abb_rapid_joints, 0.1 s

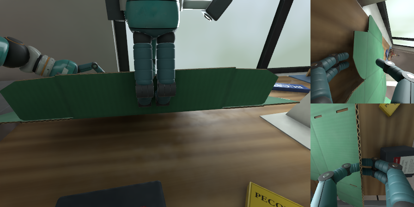R joints 128 40 -111 113 107 -55 -92, 385 -30 148, 6 0 -100, -100 2 -6, 0, tips 0 -10 130, 12 4 130, -12 4 130. L joints 76 36 -70 33 -36 55 -88, 677 121 48, 27 -77 -57, 18 -54 82, 60, tips 0 39 138, 12 -38 138, -12 -38 139. Torso joints 470. Base. Head -7 29. Camera 197 -11 247, 86 -11 -49, -13 -99 0
T_ROB_R: MoveAbsJ [128.1,40.4,-111.4,113.4,107.4,-54.8,-91.8], vmax, fine, tool0;
T_ROB_R: g_MoveTo 0.0;
T_ROB_R: Set_thumb [0.0,-10.5,129.5];
T_ROB_R: Set_index [11.5,4.3,129.6];
T_ROB_R: Set_middle [-11.5,4.3,129.5];
T_ROB_L: MoveAbsJ [76.1,35.8,-70.4,33.0,-35.8,54.8,-88.4], vmax, fine, tool0;
T_ROB_L: g_MoveTo 60.0;
T_ROB_L: Set_thumb [0.0,39.4,137.5];
T_ROB_L: Set_index [11.5,-37.7,138.5];
T_ROB_L: Set_middle [-11.5,-37.7,138.5];
Set_torso [470.2];
Set_base [0.0,0.0,0.0];
Set_head [-7.2,29.4];

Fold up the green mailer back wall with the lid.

T_ROB_R: MoveAbsJ [127.5,40.2,-111.5,113.3,106.9,-54.5,-91.7], vmax, fine, tool0;
T_ROB_R: Set_thumb [0.0,2.8,120.3];
T_ROB_R: Set_index [11.5,-5.8,123.9];
T_ROB_R: Set_middle [-11.5,-4.5,124.7];
T_ROB_L: MoveAbsJ [76.6,34.6,-71.4,36.5,-37.1,50.7,-85.1], vmax, fine, tool0;
T_ROB_L: g_MoveTo 60.2;
T_ROB_L: Set_thumb [0.0,39.4,137.4];
T_ROB_L: Set_index [11.5,-37.8,138.4];
T_ROB_L: Set_middle [-11.5,-38.0,138.6];
Set_base [0.1,0.0,0.0];
